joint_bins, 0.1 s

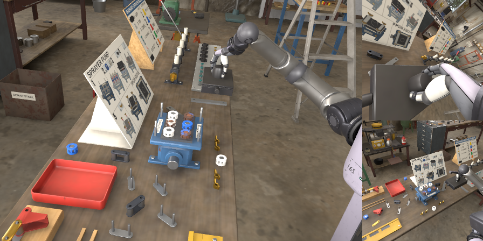R joints 163 88 50 101 -121 -112 67, 386 -494 217, 0 0 -100, 32 -95 0, 39, tips 13 14 105, 20 66 105, 5 66 105, -8 36 47. Torso joints 698. Base. Camera 805 552 677, -23 -82 -52, -97 22 8

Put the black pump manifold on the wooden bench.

126 137 126 134 122 130 129 78 128 128 128 128 128 128 128 128 128 128 128 128 128 128 128 128
